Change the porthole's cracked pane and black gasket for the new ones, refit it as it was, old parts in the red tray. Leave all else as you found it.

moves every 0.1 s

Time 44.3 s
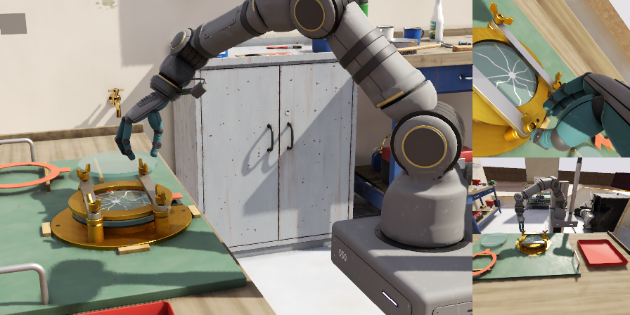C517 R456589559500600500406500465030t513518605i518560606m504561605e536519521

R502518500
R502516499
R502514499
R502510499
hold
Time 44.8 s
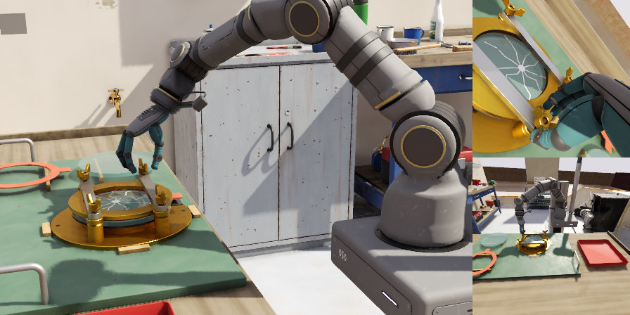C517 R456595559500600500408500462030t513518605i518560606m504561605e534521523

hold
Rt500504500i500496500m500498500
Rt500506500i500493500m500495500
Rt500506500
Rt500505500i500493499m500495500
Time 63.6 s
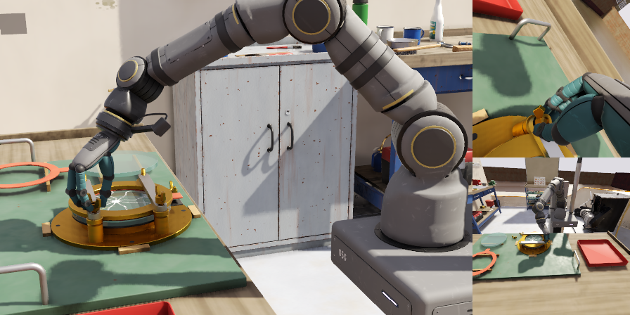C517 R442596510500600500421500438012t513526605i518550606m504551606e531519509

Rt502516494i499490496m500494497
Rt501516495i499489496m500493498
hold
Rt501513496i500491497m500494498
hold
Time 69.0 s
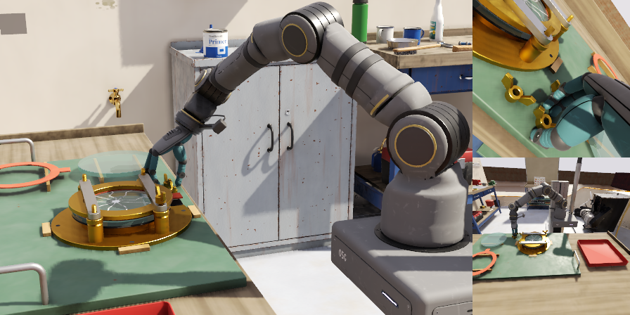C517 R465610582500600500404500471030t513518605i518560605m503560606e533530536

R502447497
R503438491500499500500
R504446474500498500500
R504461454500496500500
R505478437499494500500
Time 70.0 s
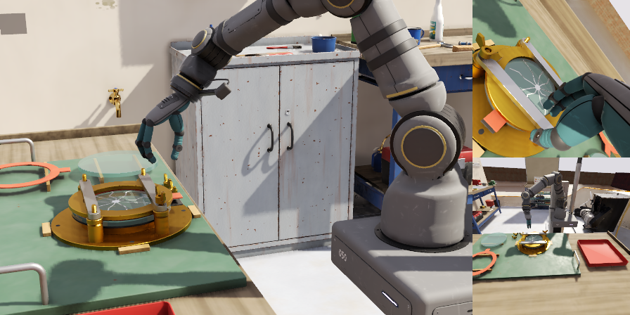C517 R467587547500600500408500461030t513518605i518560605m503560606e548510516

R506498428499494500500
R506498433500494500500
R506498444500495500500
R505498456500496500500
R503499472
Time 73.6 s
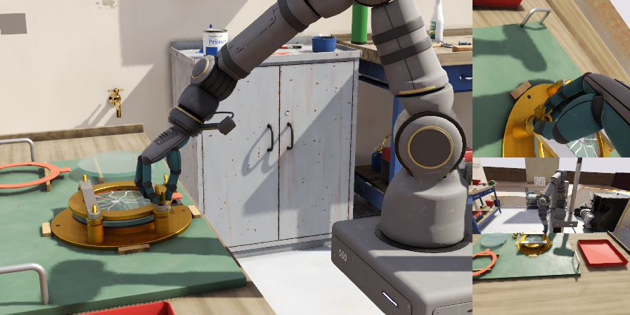C517 R468596519500600500408500460010t513528605i518550605m503551606e553506508

R501499499500485500500
R501499499500479500500
R501499500500476500500
R502499500500475500500
R502499500500475500500
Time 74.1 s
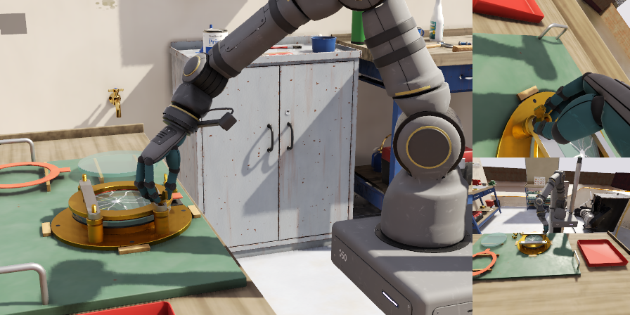C517 R468595519500600500422500438010t513528605i518550605m503550606e549508511

R502498500500476500500i499494498
R501495499500479500500
R503488499500486500500
R505481499500494500500
R510482498500505500500
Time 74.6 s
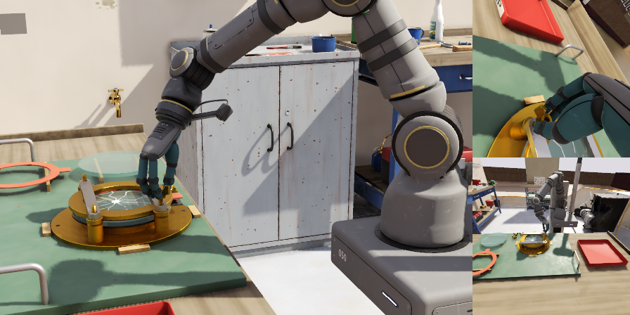C517 R469593519500600500440500420010t513528605i518550605m503550606e546510513

R514487498500515500500
R519494497500521500500
R521498497500524500500
R523500497500525500500t500514495i500493497m500493497
R522501497500525500500t500516495i500492497
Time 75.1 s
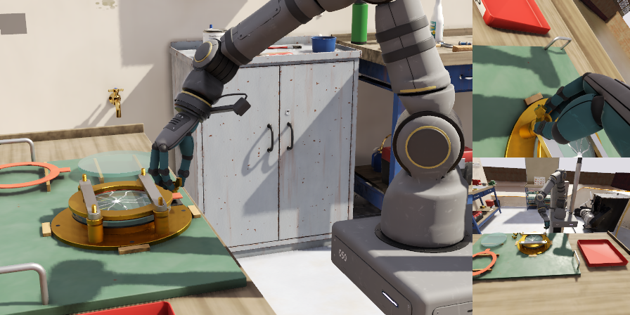C517 R475590518500600500422500438010t513528605i518550605m503550606e557505509

R521503497500525500500t501517494i499491496m500492496
R519506497500524500500i499491497m501492496
R519514497500521500500
R518523497500517500500t501514495i500493498m501493497
R515534498500512500500t500512496i500494498m500494497
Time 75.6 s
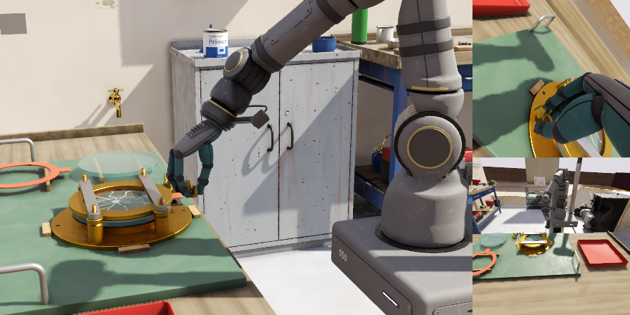C517 R482594517500600499406500465009t513528605i518550605m503550606e567503506

R510542499
R505540499
R503534499
R502525499
R502518499t500509497i499496498m501495498
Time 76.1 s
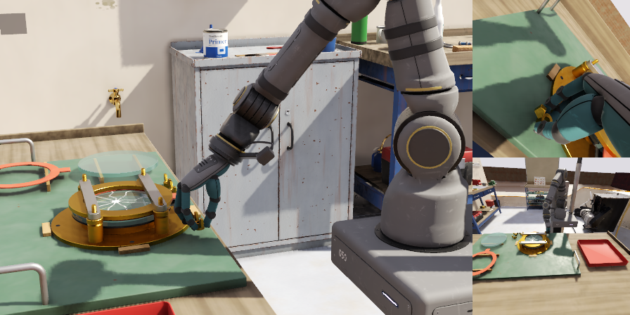C517 R485608517500600499404500471009t513528605i518550605m503550605e560504507

R502511500t500503499i500499499m500498499
Rt500499500i500501500m500501500
R501502500t500499500i500501500
Rt500499500i500502500m500502500
Rt500498500i500502500m500503500
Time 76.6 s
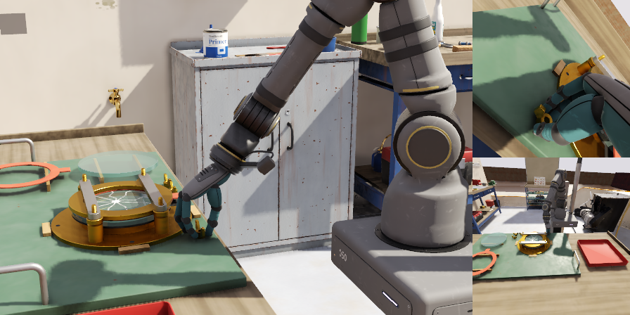C517 R485611517500600499404500471014t513526605i518552605m503552606e557505508

Rt500495500i500506501m500506500
Rt500492500i500508501m500508500
Ri500507500
Rm501504500
hold
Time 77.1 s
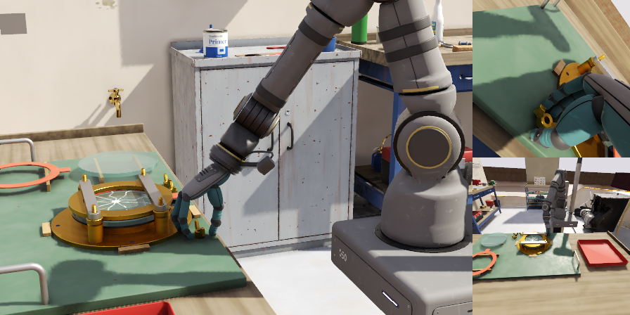C517 R485611517500600499404500471029t513518605i518560605m503561606e557505508

hold
Ri499500500
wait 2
R501484499
R500467499t500499500i500501500
R497449500
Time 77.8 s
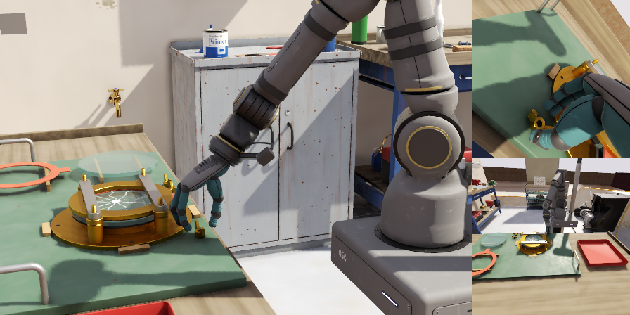C517 R484605517500600499404500470031t513517605i517561605m504561606e560504507

R490443502
R473453508
R455469513
R442485517500500500500
R435493518500500501500
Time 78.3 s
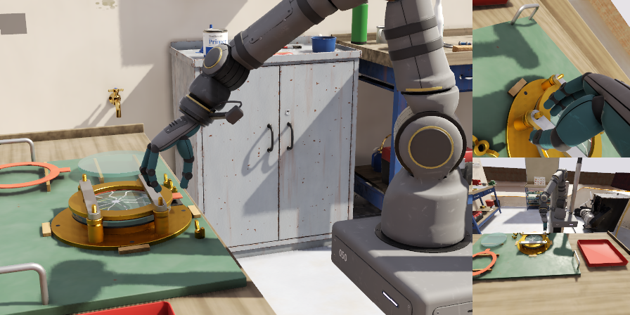C517 R470591521501600499405500470032t513517605i517561605m504561606e560504507

R433497519
R432499518
R435500518500500502500
R440500517
R450500514
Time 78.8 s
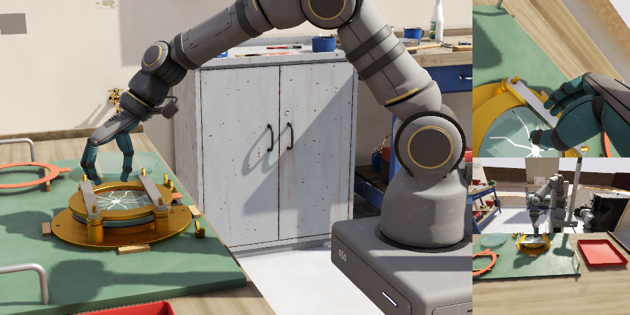C517 R444590529500600499405500470032t513517605i517561605m504561606e538514512

R461500511
R475500506
hold
hold
hold
hold
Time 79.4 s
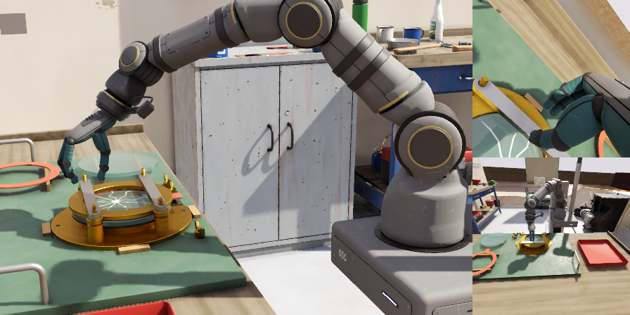C517 R435591531499600499405499470032t513517605i517561605m504561606e530521514

hold
R501506499
R501513499500501501500
R502518500
R502518500
R502516500e494506499
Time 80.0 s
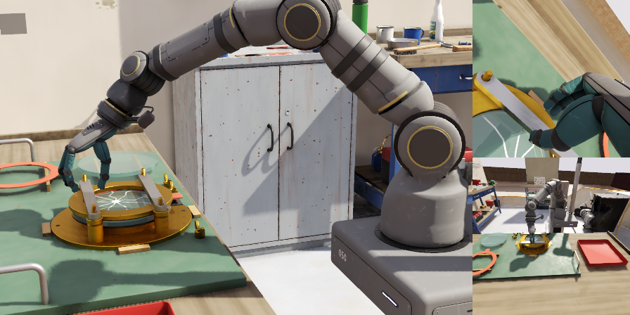C517 R435595531498600499404498471032t513517605i517561605m504561606e530522514

R502515499e494506499
R501511499
hold
hold
Rt500504500i500498500m500496500
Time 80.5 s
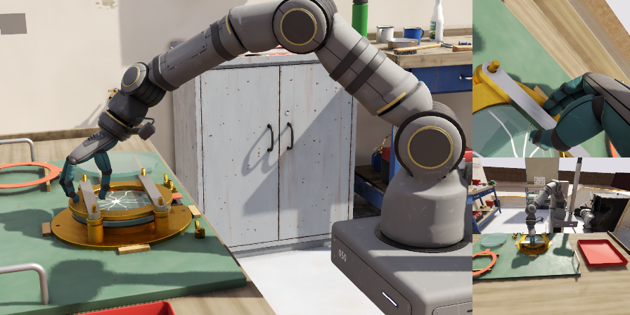C517 R435599531498600499404498471032t513517605i517561605m504561606e528524514

Rt500506500i500495500m500494500
Rt500506500
Rt500505500i500495500m500494500
Rt500505500i500495500m500494500
Rt500505500i500495500m500494500
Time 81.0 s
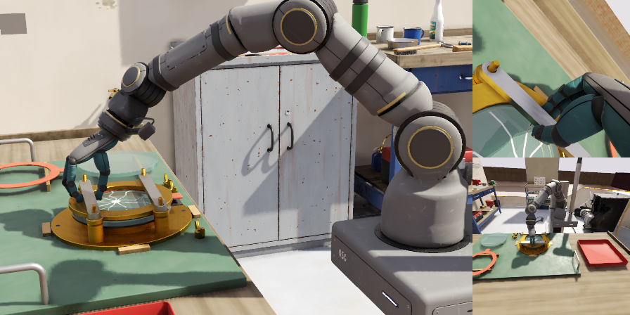C517 R435599531498600499404498471019t513523605i517555605m504554606e528524514

Rt500500499i500495500m500499499
Rt500503499i500499500m500498499
Rt501513496i500495498m500495498
Rt502522493i500490496m500492497
Rt503527490i499485494m500490496
Rt502525490
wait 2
R501496499
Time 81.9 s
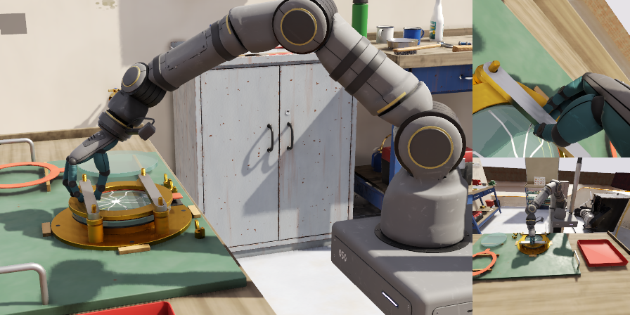C517 R435599531498600499404498471014t512526604i516552605m503553605e528524514

R501493499
R501490499
R501488500
R502488500
R501488500
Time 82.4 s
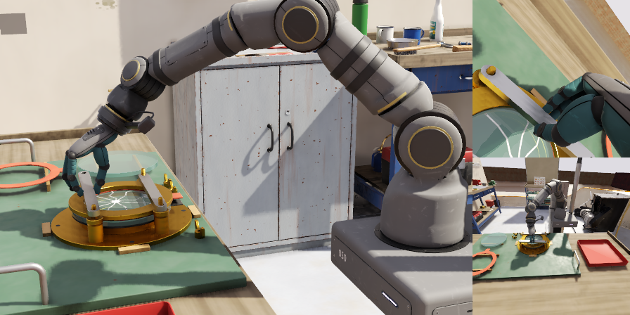C517 R435597531498600499404498471014t512526604i516552605m503553606e529523514

R501488500
R501487500
R502485500
R502484500
R502487500
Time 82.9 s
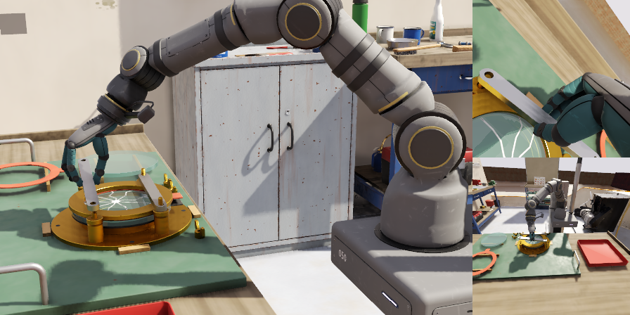C517 R435592531498600499404498471014t513526604i516553605m503553606e530522513

R501491501
hold
hold
hold
hold
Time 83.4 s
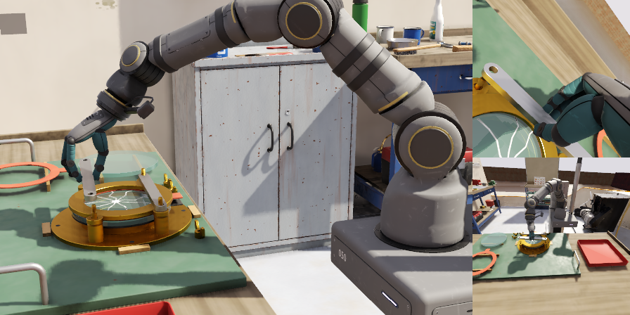C517 R435590531498600499404498471014t513526604i516553605m503553606e530521513

R499495486
R495492472501499501500
R491492454502499501500
R488495443503499501500
R486498435503498501500
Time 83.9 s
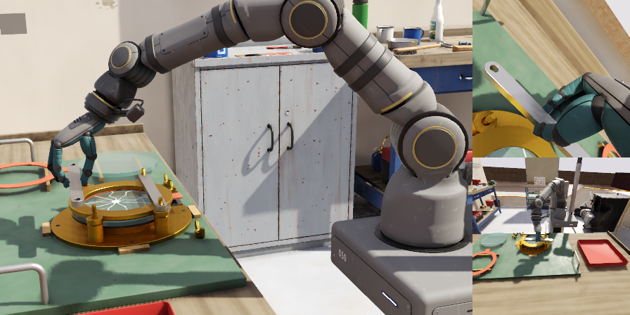C517 R432589517498600501405498470014t513526604i516553605m503553606e530520508

R485499432503498502500
R485500431503498502500
R486503432
R489516443502498501500
R492531457t501524491
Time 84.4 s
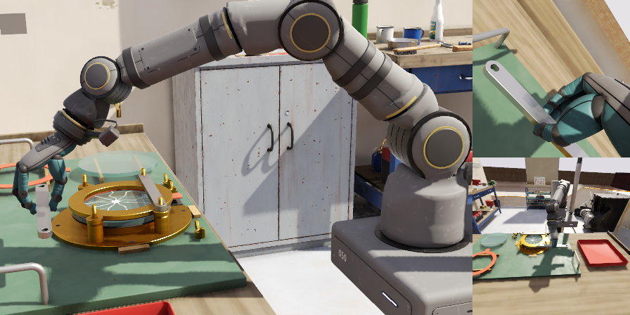C517 R425592492496600505405498468014t513526604i516553605m503553606e528523496

R495542475
R498545487
R501539496
R502531499
R502522499
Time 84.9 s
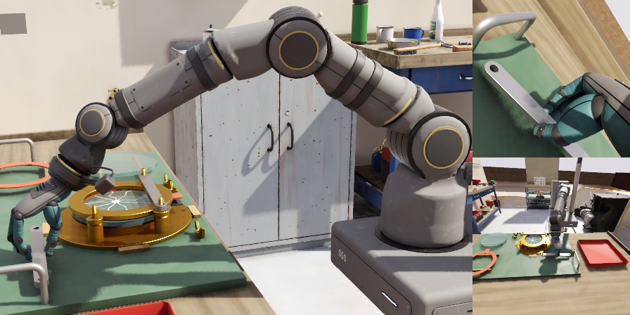C517 R424608488496600505406498467014t512526605i516553605m503553606e523529495

R502517499t501518494i501489496m501492497
R502511500t500506498i500496499m500497499
Rt500499500i500501500m500501500
R501501499t500499500i499502500m500501500
Rt500498500i499502500m500502500
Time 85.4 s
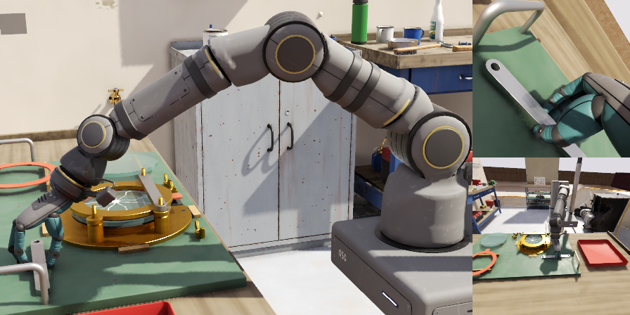C517 R424611488496600505406497467018t512524605i516555605m503555606e522531495

Rt500497500i500502500m500502500
Rt500493500i500505500m500506499
Rt500490500i501507500m500507499
Rt501490500i501505500
R502500500t501492500
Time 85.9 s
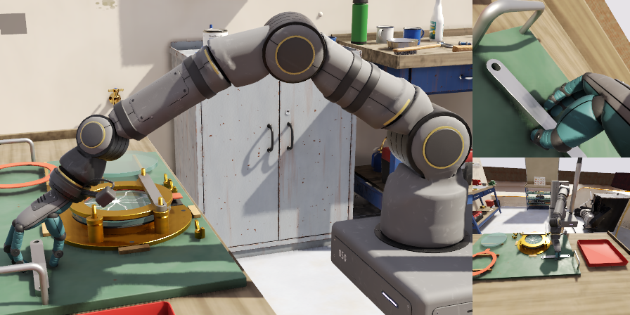C517 R424611488496600505406498467032t512517604i517561605m503562605e521531495

Rt501494500m501500500
hold
hold
hold
R502484499t500498501
R502467500
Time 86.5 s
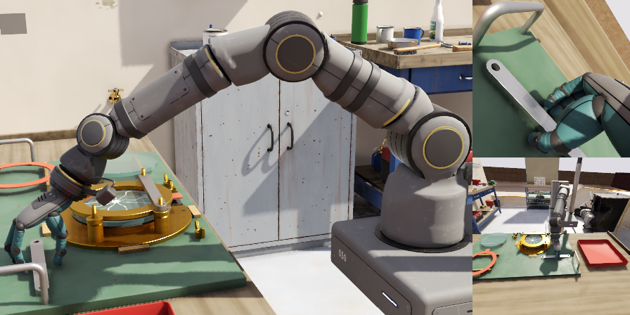C517 R424609488496600505406498467036t513513605i517562605m504561605e522531495

R504448503t500502500
R508441509t500504500
R519452524500501500500e522474506
R530468539499501500500e525472514
R538484551498501499500e526473522
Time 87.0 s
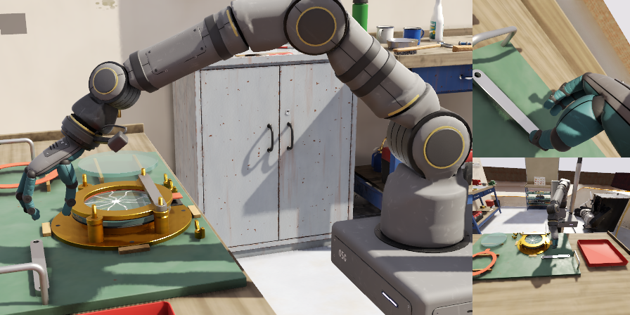C517 R430592496495600504405497468032t513517605i517562605m504561605e530521496

R542492557498501499500
R543497558498501499500
R544498558498502499500
R544499559
R544499558498501499500
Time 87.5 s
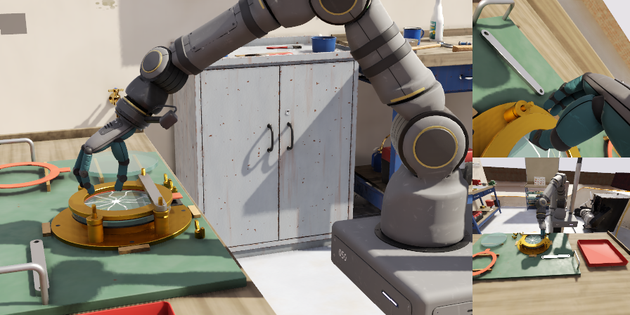C517 R447590519496600502405497470032t513517605i517562605m504561605e540512507

R542499556498501499500
R539499551
R533499542499501499500
R526500533
R517500521
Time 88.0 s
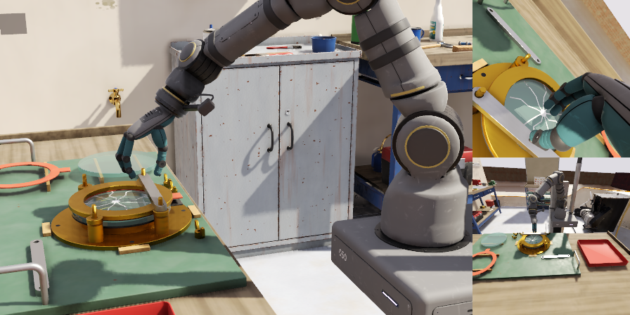C517 R460590537497600500404497471032t513517605i517562605m504561605e547509513

hold
hold
hold
hold
hold
R502506499500500499500
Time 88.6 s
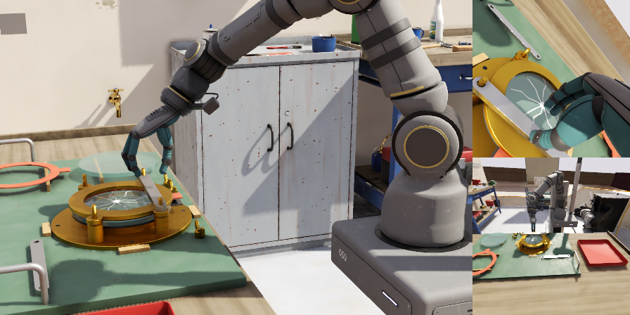C517 R462591539498600500404498471032t513517605i517562605m504561605e548509513

R502513499
R502518499
R502518500
R501517500
R501515499
